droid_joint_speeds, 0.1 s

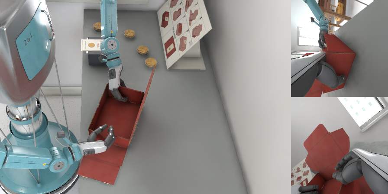R joints 5 27 -42 71 7 35 98, 407 -98 860, 22 97 -10, 97 -21 10, 4, tips 17 35 124, 21 57 125, 5 51 122. L joints 58 40 -110 94 -22 -15 34, 427 112 811, 61 -2 -79, 4 100 0, 11, tips 16 -36 121, 21 -62 123, 4 -63 123. Torso joints 407. Base. Camera 567 -756 1956, -4 61 -79, 97 20 11

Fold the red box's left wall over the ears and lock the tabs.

[0.00, 0.00, 0.00, 0.00, 0.00, 0.00, 0.00, 0.90, 0.000, 0.000, 0.000, 0.000, 0.000, 0.000, 0.000, 0.000, 0.000, -0.01, 0.01, 0.02, -0.02, -0.01, 0.02, 0.00, 1.00, 0.001, -0.020, -0.007, -0.005, 0.011, -0.007, 0.000, 0.011, -0.007, 0.000, 0.000, 0.000, 0.00]
